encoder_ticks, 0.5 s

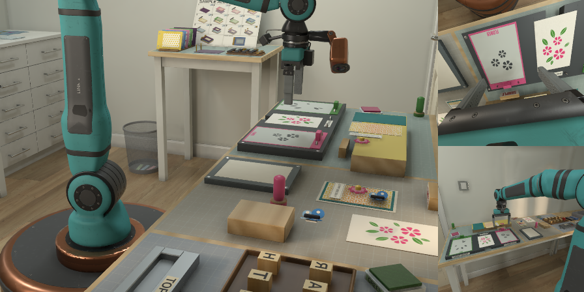R joints -64 -5 108 0 76 12, 299 487 128, 0 0 -100, -79 62 0, 110. Base. Camera 1437 -98 422, -90 30 -32, 32 95 0
1320,1993,3279,2049,2916,2184,110,0,0,2048

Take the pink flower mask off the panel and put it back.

done
